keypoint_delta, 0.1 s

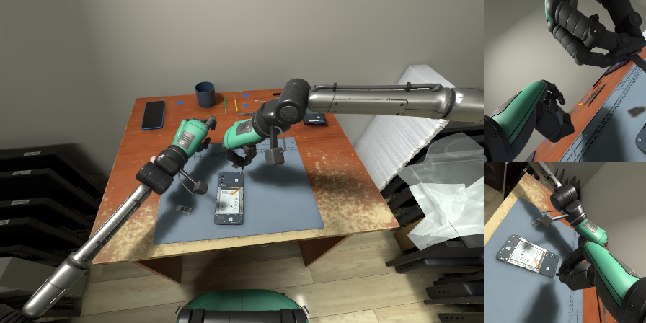R -1 414 312, 8 99 8, -97 6 21, 0, tips 13 38 125, 21 48 122, 4 54 123, -9 33 67, -19 34 62. L -93 434 435, 26 63 73, -38 76 -52, 10, tips 17 -29 107, 18 -65 108, 6 -43 74, -10 -40 66, -21 -40 60. Base. Head 0 44. Camera 1258, 0 80 60, 100 0 0

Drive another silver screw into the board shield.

R499501501504500496496501501t498508497i500499500m501495498r500500500l501500500 L500500500502497503498504498t500500500i500501500m500500500r500500499l500500500 B500500500 E500500
